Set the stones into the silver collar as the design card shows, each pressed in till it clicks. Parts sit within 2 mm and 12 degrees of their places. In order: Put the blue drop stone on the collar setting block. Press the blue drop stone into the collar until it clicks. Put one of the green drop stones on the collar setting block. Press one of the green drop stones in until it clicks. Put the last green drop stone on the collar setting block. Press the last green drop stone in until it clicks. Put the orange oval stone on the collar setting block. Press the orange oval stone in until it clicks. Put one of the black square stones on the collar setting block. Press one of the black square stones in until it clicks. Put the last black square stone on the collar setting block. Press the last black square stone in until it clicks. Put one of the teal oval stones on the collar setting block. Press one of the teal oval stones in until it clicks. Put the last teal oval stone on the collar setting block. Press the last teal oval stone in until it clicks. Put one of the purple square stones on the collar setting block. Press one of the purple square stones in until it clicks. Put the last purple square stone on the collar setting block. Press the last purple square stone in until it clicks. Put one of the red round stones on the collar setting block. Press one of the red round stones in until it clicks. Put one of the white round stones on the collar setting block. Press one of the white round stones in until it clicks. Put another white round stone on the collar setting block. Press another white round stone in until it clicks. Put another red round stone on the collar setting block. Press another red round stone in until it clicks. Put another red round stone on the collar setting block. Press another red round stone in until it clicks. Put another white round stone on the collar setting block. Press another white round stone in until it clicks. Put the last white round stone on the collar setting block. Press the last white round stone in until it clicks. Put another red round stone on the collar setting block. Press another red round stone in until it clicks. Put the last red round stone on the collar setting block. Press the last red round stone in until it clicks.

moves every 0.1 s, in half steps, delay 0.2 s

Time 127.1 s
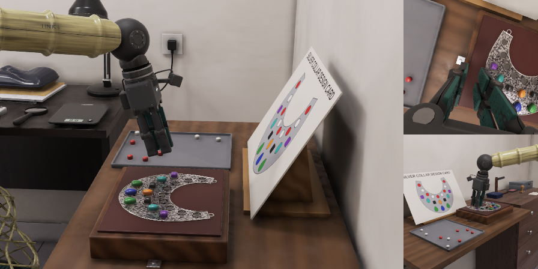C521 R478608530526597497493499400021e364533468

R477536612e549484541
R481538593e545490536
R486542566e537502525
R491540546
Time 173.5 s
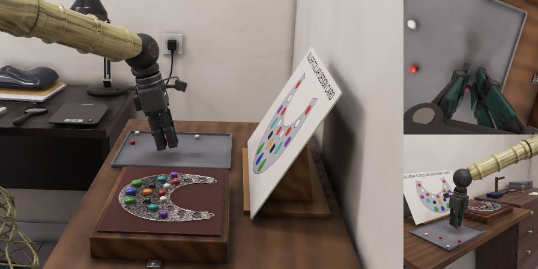C521 R481620565526597498493500400012e384527486

R514464376e443516446
R515474372e448520449
R516480370e452524454
R516484370e454524458
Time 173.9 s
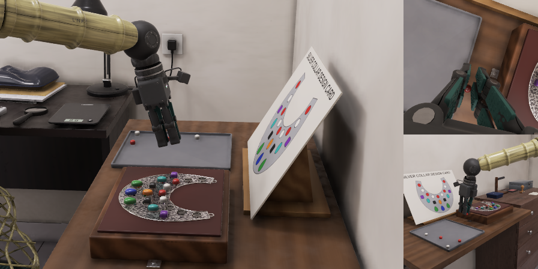C521 R484611540526597499493500400012e372530474

R516488370498500499500e460526463
R516490370e465526467
R516496370e471528471
R515500372e478528476
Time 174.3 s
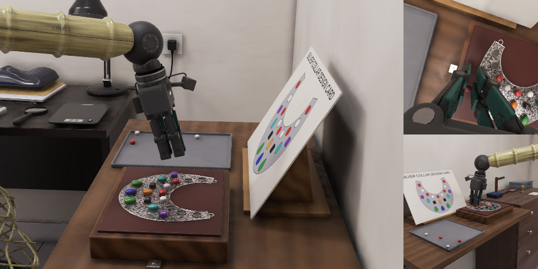C521 R487608512526597499493500400012e363536466

R515506386e484524481
R511510404e491522486
R509516427
R506522448
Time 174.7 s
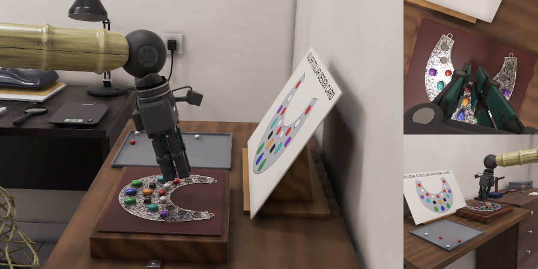C521 R490608485526597499493500400012e359542461

R505520474
R502516491
R500508503
hold
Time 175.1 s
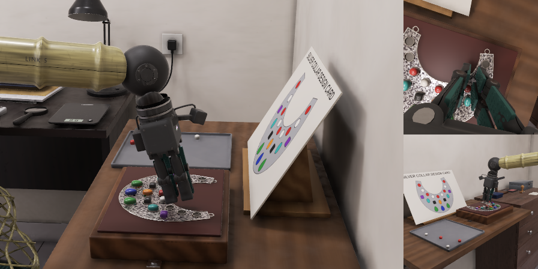C521 R491613475526597498493500400012e359544460

hold
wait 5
R499502502
R499504502
R499504502
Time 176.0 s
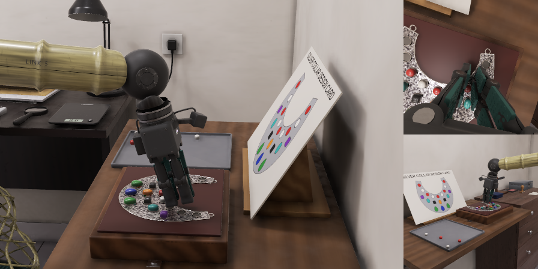C521 R491614476526597498493500400012e359544460

R499504502
R499504502
R499504502
hold
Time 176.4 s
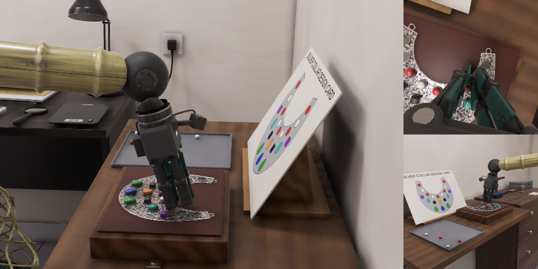C521 R491615476526597498493500400012e359545460

hold
R500502503502500501510
R500502503502500501506
hold
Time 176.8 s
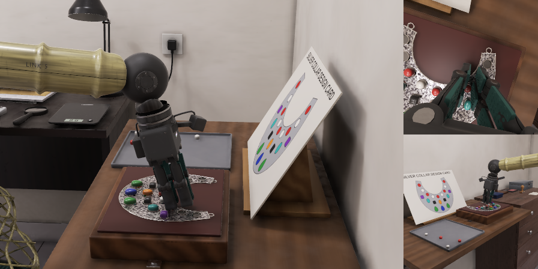C521 R491615476526597498493500400013e359545460

hold
R500496500
R502490501
R503482502
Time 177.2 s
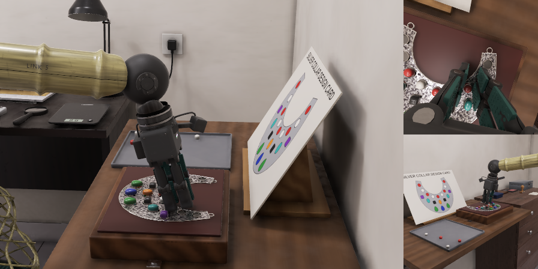C521 R491616476525597499493500400019e359545460

R506482502
R507488500
R506494499
hold
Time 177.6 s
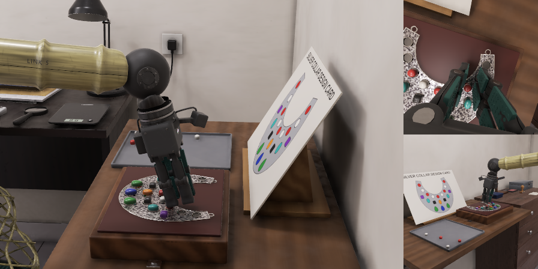C521 R492613476525597499493500400019e360544461

hold
R500498503498500499481
hold
hold
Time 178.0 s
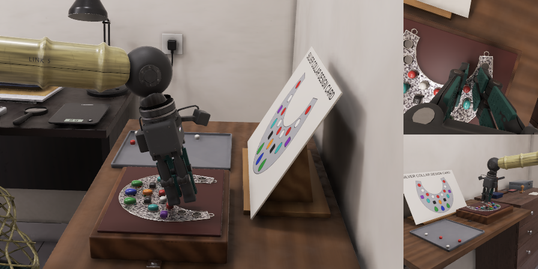C521 R493612476525597498493500400019e360544461

hold
R499500502
R499504502
R499508502
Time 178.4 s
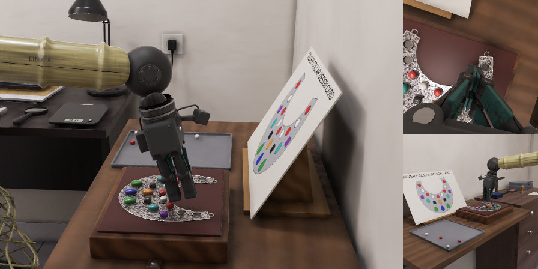C521 R493612476526597498493500400000e360543461

R500512500e499514494
R500512500e501512496
R500514500
R500518500
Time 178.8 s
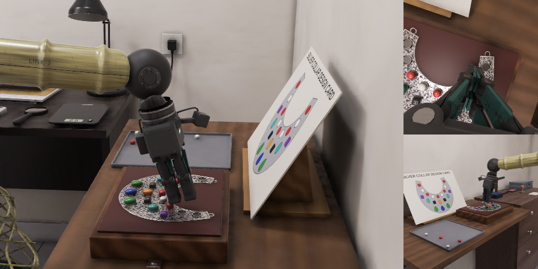C521 R493613476526597498493500400000e360545461

hold
hold
hold
R500502500
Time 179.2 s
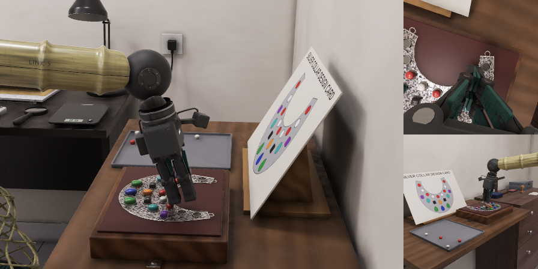C521 R493614476526597498493499400000e360545461

R500488507
R504470535
R505458571500500500521e515476516
R509466606e525474523
R513482624e536472532
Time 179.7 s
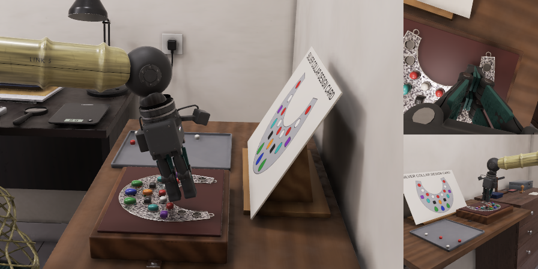C521 R493610480526597498493500400000e362542463

R514494630e543470539
R513496634e546472542
R512500636e548472546
R512502636e553474549
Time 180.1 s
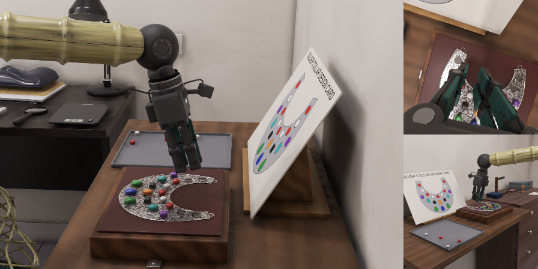C521 R496607506526597498493500400021e370535470

R511506633e555478553
R512508631e556478559
R514510632e558482563
R511512633e558484566
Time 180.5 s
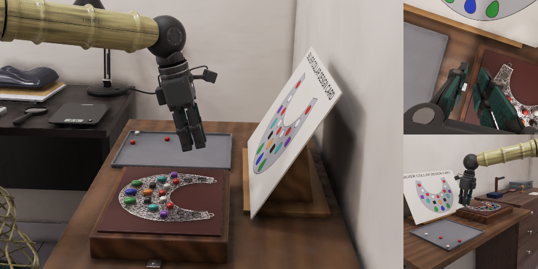C521 R499607539526597498493500400021e382530482

R511516633e560486570
R512518631e560490574
R512520631e559494578
R512526628e558498580
